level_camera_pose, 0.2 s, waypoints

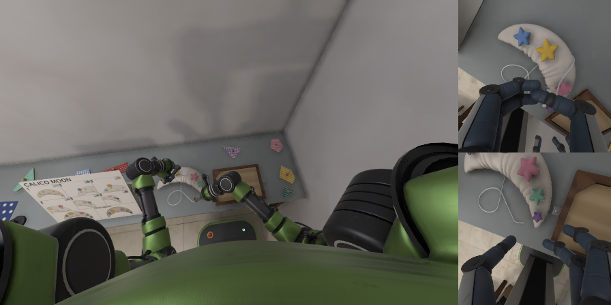R -114 834 205, -27 95 16, 84 15 52, 57, tips 0 -39 145, 12 51 146, -12 20 146. L -291 812 289, 0 100 0, 70 0 71, 0, tips 0 3 127, 12 0 129, -12 0 129. Base. Head -8 62. Camera 956, 0 88 47, 100 0 0
R471709301473595516584515552057t500500500i500500500m500500500 L427703322500600500570500571000t500500500i500500500m500500500 B500500500 E500500

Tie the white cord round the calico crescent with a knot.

Rt500500501m500501501 L425711316499600500573501568001t500486489i500512492m500512492
